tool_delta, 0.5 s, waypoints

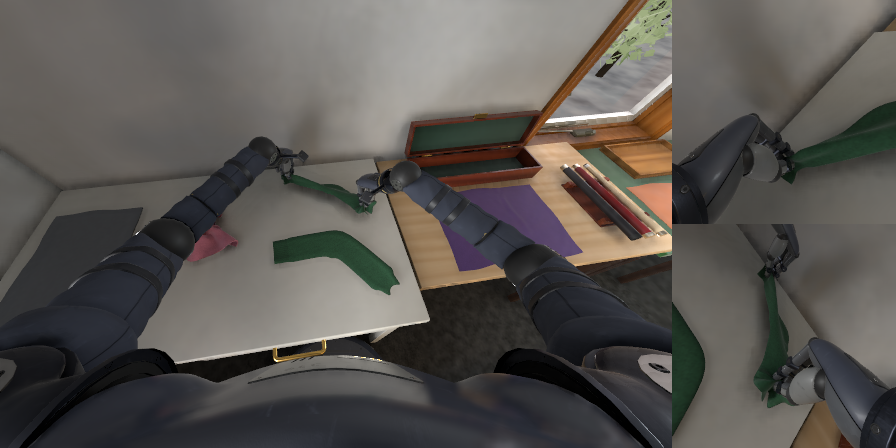R 94 583 465, 0 100 0, -57 0 82, 0, tips 15 38 125, 23 51 126, 4 51 125, -12 47 122, -27 49 109. L -168 582 594, 0 100 4, -10 4 -99, 0, tips 14 -36 125, 21 -50 125, 3 -50 126, -12 -47 122, -27 -49 109. Base. Head 0 57. Camera 1436, 0 84 54, 100 0 0

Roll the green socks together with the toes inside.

R501494487500500500500t502520493i497488495m500494497r500501500l500500500 L501505486500500500500t503478492i499513495m501505497r500499500l500500500 B500500500
